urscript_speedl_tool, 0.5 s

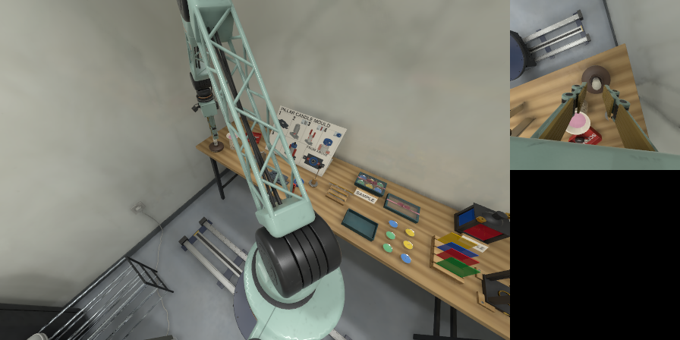R -267 681 919, 2 100 3, -41 -2 91, 42. Camera 1586, 0 75 66, 100 0 0

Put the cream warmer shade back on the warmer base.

speedl(in_tool([-0.030, -0.051, -0.029, -0.08, -0.56, -1.90]), a=5)
rq_move(104)
